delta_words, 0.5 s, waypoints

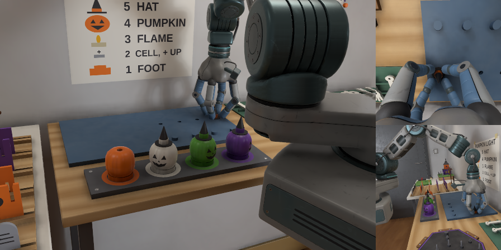R 92 347 950, 0 100 0, -92 0 38, 30, tips 0 -24 158, 24 0 157, 0 24 158, -24 0 157. Camera 377, 2 38 92, 100 -4 0

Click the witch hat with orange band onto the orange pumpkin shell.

R right 0 close 19t500510500i491500500m500492500r509500500
